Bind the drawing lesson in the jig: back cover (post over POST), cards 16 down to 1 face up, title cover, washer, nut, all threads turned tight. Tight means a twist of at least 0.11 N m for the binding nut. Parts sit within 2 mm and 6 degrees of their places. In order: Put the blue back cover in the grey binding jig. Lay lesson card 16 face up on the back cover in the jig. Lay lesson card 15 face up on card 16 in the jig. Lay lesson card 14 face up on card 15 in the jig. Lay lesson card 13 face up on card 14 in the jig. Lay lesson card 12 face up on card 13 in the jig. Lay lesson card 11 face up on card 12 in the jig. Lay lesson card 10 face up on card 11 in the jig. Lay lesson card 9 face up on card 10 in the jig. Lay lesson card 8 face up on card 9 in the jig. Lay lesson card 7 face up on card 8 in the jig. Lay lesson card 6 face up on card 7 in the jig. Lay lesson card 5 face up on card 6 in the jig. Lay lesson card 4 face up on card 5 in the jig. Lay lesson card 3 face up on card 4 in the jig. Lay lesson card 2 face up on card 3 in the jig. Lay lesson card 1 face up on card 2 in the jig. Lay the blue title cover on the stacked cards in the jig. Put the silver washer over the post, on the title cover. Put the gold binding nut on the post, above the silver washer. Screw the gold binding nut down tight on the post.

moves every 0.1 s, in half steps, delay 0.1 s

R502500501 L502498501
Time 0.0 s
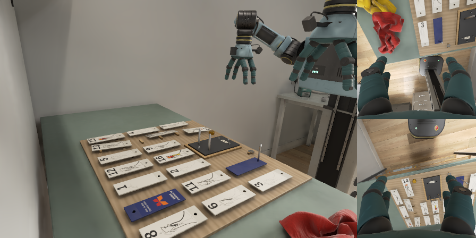C519 R562528471500600500535500406112t519434631i519566631m481566631r481434631e584467544 L583514372500600500464500593112t519566631i519434631m481434631r481566631e658473365

B503499501
B511497504
B522494509
R494502501 B532490513
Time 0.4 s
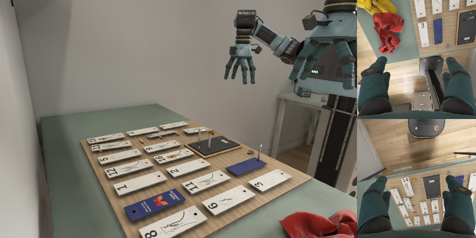C519 R560527470500600500536500407112t519434631i519566631m481566631r481434631e582467543 L582514371500600500464500593112t519566631i519434631m481434631r481566631e657473365

B540488516
B546486518
B550486519
L505498503 B551485519
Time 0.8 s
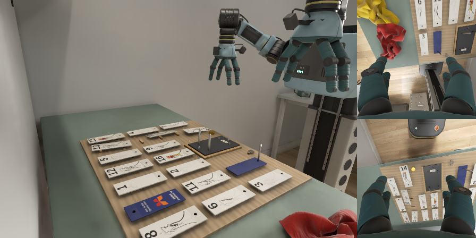C519 R541528462500600500541500409112t519434631i519566631m481566631r481434631e563467537 L568515365500600500459500591112t519566631i519434631m481434631r481566631e645473363

B549486519
B544487518
B537489515
B528492511
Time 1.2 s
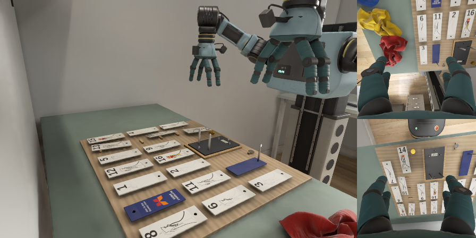C519 R522528453501600500545500411112t519434631i519566631m481566631r481434631e539467529 L553515357500600500454500589112t519566631i519434631m481434631r481566631e631473359

B518495507
B508498503
hold
B500500500
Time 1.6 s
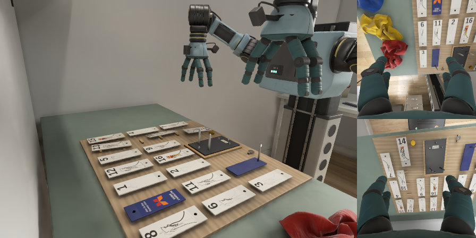C519 R516528449500600500547500412112t519434631i519566631m481566631r481434631e529467525 L549515354500600500453500588112t519566631i519434631m481434631r481566631e625473357

B502499501
B503499501
B504498502
B505498502
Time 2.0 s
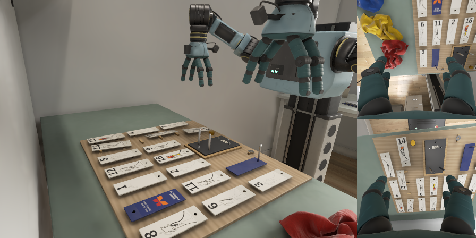C519 R515528449500600500547500412112t519434631i519566631m481566631r481434631e528467525 L549515354500600500453500588112t519566631i519434631m481434631r481566631e624473357

B506498502
B507498502
B508498503
B508498503
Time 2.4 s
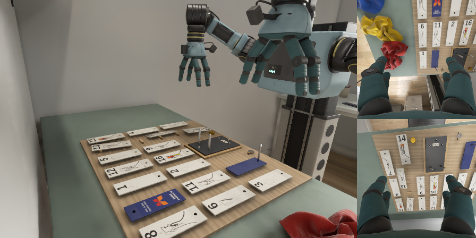C519 R513528448500600500548500412112t519434631i519566631m481566631r481434631e525467524 L547514353500600500452500588112t519566631i519434631m481434631r481566631e623473357

B508498503
B509497504
B509497504
B510497504
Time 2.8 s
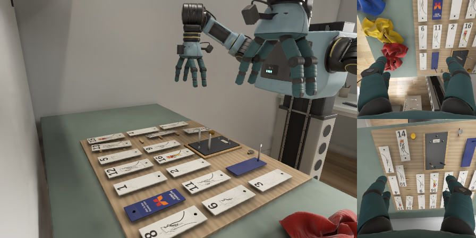C519 R510528446500600500549500413112t519434631i519566631m481566631r481434631e521467522 L545514351500600500451500587112t519566631i519434631m481434631r481566631e620473356

B510497504
B511497504
B510497504
B510497504
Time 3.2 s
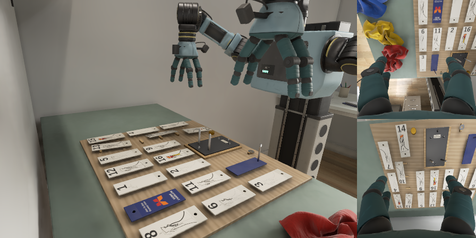C519 R505528443500600500550500413112t519434631i519566631m481566631r481434631e516467519 L541515349500600500450500587112t519566631i519434631m481434631r481566631e617473355

L503498502 B510497504
B511496504
B511496504
B510497504
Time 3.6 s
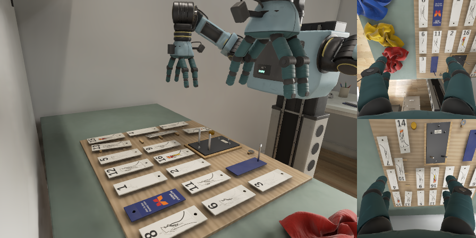C519 R501528441500600500551500414112t519434631i519566631m481566631r481434631e511467517 L539514347500600500449500586112t519566631i519434631m481434631r481566631e614473354

B510498504
B509497504
B509497504
B508497503
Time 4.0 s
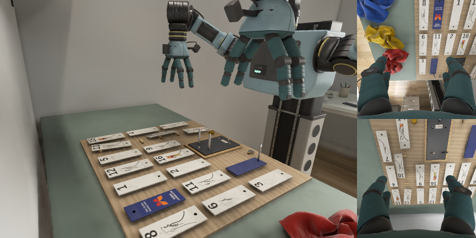C519 R498528439500600500552500415112t519434631i519566631m481566631r481434631e506467515 L536515345500600501448500585112t519566631i519434631m481434631r481566631e612473352

B508498503
B507498503
B506498502
B505498502
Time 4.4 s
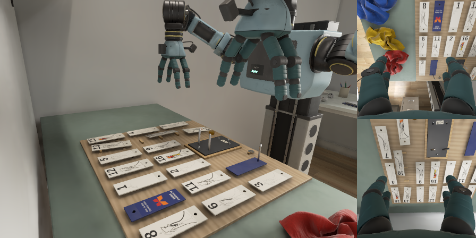C519 R495528437500600500553500415112t519434631i519566631m481566631r481434631e503467513 L534515344500600500447500585112t519566631i519434631m481434631r481566631e609473352

B505499502
B504499502
B503499501
B502499501
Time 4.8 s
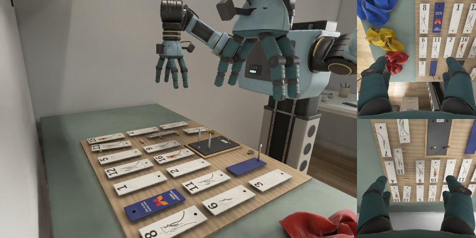C519 R493528436500600500553500415112t519434631i519566631m481566631r481434631e500467512 L533514343500600500447500585112t519566631i519434631m481434631r481566631e608473351

hold
hold
hold
hold
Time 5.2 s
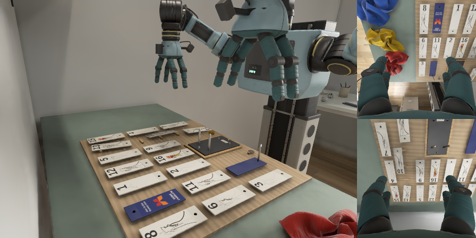C519 R493528436500600500553500415112t519434631i519566631m481566631r481434631e500467512 L532514343500600500447500585112t519566631i519434631m481434631r481566631e608473351

hold
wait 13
B500502500
B500508500
B500514500
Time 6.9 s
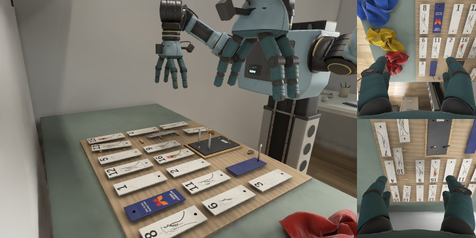C519 R493528435500600500553500415112t519434631i519566631m481566631r481434631e500467511 L532514343500600500447500585112t519566631i519434631m481434631r481566631e608473351

B500512500
hold
hold
hold
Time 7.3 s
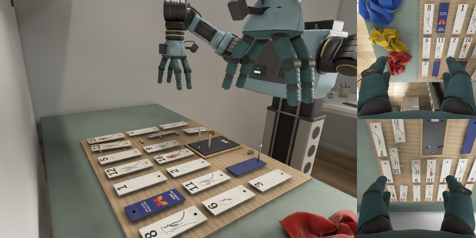C519 R496528431500600501553501415112t519434631i519566631m481566631r481434631e502467508 L536515338500600501447499585112t519566631i519434631m481434631r481566631e610473347

hold
hold
hold
hold
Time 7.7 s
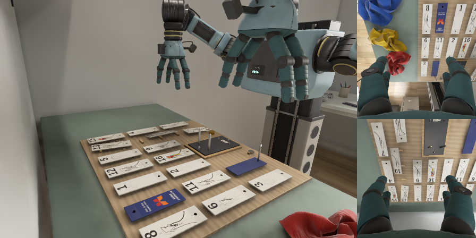C519 R495528432500600500553500415112t519434631i519566631m481566631r481434631e502467508 L534514340500600500447500585112t519566631i519434631m481434631r481566631e610473347

hold
hold
R495502504t500507500i500493500m500493500r500507500 L503502509500480500500t500493500i500507500m500507500r500493500
R487506505t500512500i500488500m500488500r500512500 L507508517500458500500t500488500i500512500m500512500r500488500
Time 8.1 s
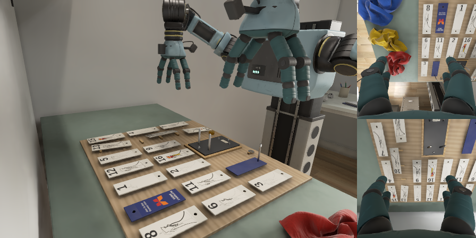C519 R495528432500600500553500415112t519434631i519566631m481566631r481434631e502467508 L535514339500600500446500584112t519566631i519434631m481434631r481566631e610473347

R473512508t500511500i500489500m500489500r500511500 L514520532500426500500t500488500i500512500m500512500r500488500
R456518511t500511499i500489499m500489499r500511499 L520530548500400500500t500489500i500511500m500511500r500489500
R437526515t500511500i500489500m500489500r500511500 L527542567500382500500t500489500i500511500m500511500r500489500e531498494
R421534516t500511500i500489500m500489500r500511500 L534552582500374500500t500489500i500511500m500511500r500489500e532496496
